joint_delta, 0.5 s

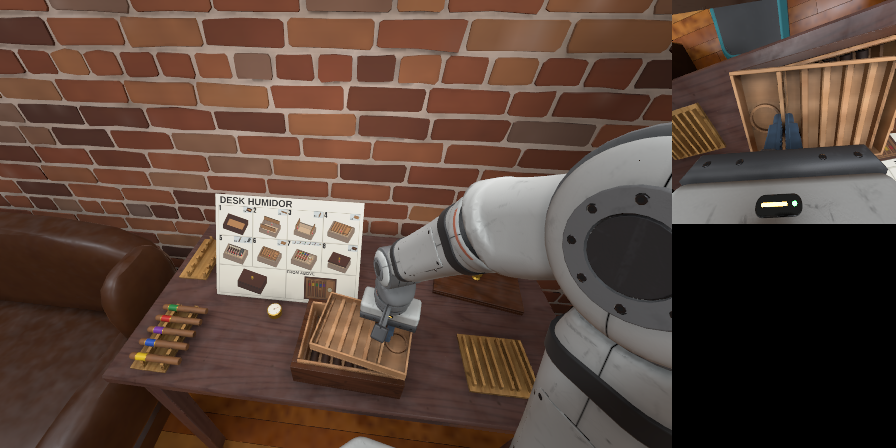R joints -30 7 137 0 36 -148, 349 167 124, 0 -1 -100, 3 100 -1, 4. Torso joints 445. Base. Camera 5 175 707, 74 22 -64, 29 -96 0

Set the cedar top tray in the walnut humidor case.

R455509489510500441496 B500500500
